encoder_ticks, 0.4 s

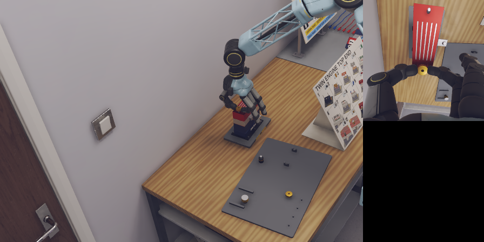R joints 29 54 48 91 -46 56 -157, 792 18 160, 0 0 -100, -98 -18 0, 18, tips 0 -24 157, 30 95 176, 0 17 160, -30 94 176. Torso joints 557. Camera -174 1180 1424, 58 -50 -65, -73 -66 -14
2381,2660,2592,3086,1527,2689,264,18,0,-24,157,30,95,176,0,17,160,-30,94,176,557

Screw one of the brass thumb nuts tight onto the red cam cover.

2380,2663,2589,3087,1525,2685,265,4,0,-19,155,30,95,176,0,8,156,-30,94,176,557
